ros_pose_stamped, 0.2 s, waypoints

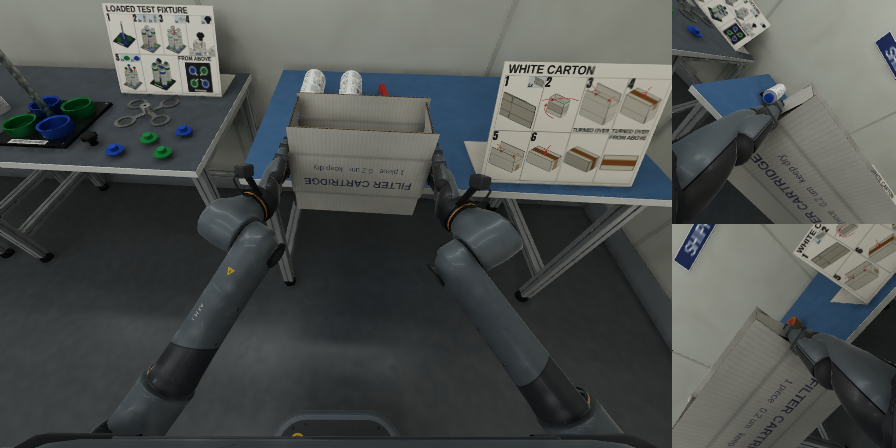R 572 -132 961, 54 83 -11, 80 -55 -22, 28, tips 58 103 74, 33 143 96, 6 153 101, -22 144 97. L 583 41 960, 40 -91 -11, -88 -42 21, 28, tips 57 -103 74, 33 -143 96, 6 -153 101, -22 -145 97. Base. Head 0 52. Camera 125 0 1351, 62 0 -78, 0 -100 0
right_pose: {position: {x: 0.5722, y: -0.1317, z: 0.9606}, orientation: {x: -0.691, y: -0.281, z: -0.547, w: 0.380}}
right_gripper: {position: 0.0282}
right_thumb: {thumb_x: 0.0579, thumb_y: 0.1032, thumb_z: 0.0742}
right_index: {index_x: 0.0333, index_y: 0.1428, index_z: 0.0961}
right_middle: {middle_x: 0.0056, middle_y: 0.1529, middle_z: 0.1015}
right_ring: {ring_x: -0.0219, ring_y: 0.1444, ring_z: 0.0967}
left_pose: {position: {x: 0.5830, y: 0.0409, z: 0.9602}, orientation: {x: 0.665, y: -0.337, z: 0.516, w: 0.422}}
left_gripper: {position: 0.0283}
left_thumb: {thumb_x: 0.0570, thumb_y: -0.1034, thumb_z: 0.0744}
left_index: {index_x: 0.0334, index_y: -0.1432, index_z: 0.0962}
left_middle: {middle_x: 0.0056, middle_y: -0.1531, middle_z: 0.1012}
left_ring: {ring_x: -0.0219, ring_y: -0.1445, ring_z: 0.0968}
base: {forward: 0.0000, left: 0.0000, turn_left: 0.000}
head: {pan: 0.001, tilt: 0.902}

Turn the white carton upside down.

right_pose: {position: {x: 0.6107, y: -0.1163, z: 0.9604}, orientation: {x: -0.683, y: -0.298, z: -0.539, w: 0.392}}
right_gripper: {position: 0.0130}
right_thumb: {thumb_x: 0.0596, thumb_y: 0.1022, thumb_z: 0.0741}
right_index: {index_x: 0.0323, index_y: 0.1367, index_z: 0.1029}
right_middle: {middle_x: 0.0056, middle_y: 0.1478, middle_z: 0.1063}
right_ring: {ring_x: -0.0218, ring_y: 0.1411, ring_z: 0.1003}
left_pose: {position: {x: 0.6205, y: 0.0247, z: 0.9610}, orientation: {x: 0.655, y: -0.354, z: 0.508, w: 0.433}}
left_gripper: {position: 0.0264}
left_thumb: {thumb_x: 0.0608, thumb_y: -0.1015, thumb_z: 0.0752}
left_index: {index_x: 0.0324, index_y: -0.1412, index_z: 0.0992}
left_middle: {middle_x: 0.0056, middle_y: -0.1487, middle_z: 0.1061}
left_ring: {ring_x: -0.0209, ring_y: -0.1376, ring_z: 0.1038}
base: {forward: -0.0001, left: 0.0000, turn_left: 0.000}
head: {pan: 0.001, tilt: 0.904}
